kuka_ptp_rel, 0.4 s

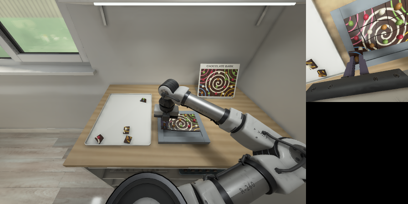R joints 86 95 -77 131 -78 97 -119, 572 -120 81, 0 0 -100, -24 -97 0, 13. Torso joints 596. Base. Head -8 42. Camera 253 -12 535, 74 -10 -67, -14 -99 0

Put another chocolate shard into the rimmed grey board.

PTP_REL {A1 4.47, A2 -0.88, A3 0.60, A4 3.13, A5 0.17, A6 0.37, A7 -1.38}
GRIP(8.3)
